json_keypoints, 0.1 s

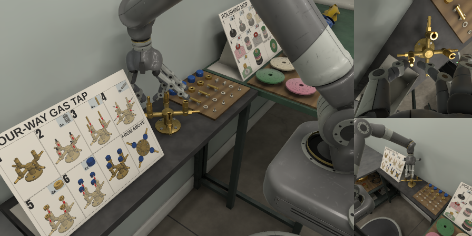R 631 24 137, -5 -4 -100, -79 -61 6, 19, tips 0 -23 176, 30 119 162, 0 20 178, -30 123 158. Base. Camera 8 666 727, 49 -62 -61, -79 -62 0
{"arm": {"points": [636.1, 29.1, 256.8, 646.1, 36.4, 135.9, 614.9, 12.4, 138.2], "thumb": [0.0, -22.6, 176.1], "index": [30.3, 118.6, 162.3], "middle": [0.0, 20.2, 177.9], "ring": [-30.3, 123.4, 158.2]}, "base": [0.0, 0.0, 0.000]}

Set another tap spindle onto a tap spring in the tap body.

{"arm": {"points": [635.4, 27.9, 273.8, 645.7, 35.1, 152.9, 614.2, 11.3, 155.2], "thumb": [0.0, -22.4, 176.2], "index": [30.3, 122.6, 158.4], "middle": [0.0, 19.7, 177.9], "ring": [-30.3, 124.6, 157.0]}, "base": [-0.1, 0.0, -0.001]}
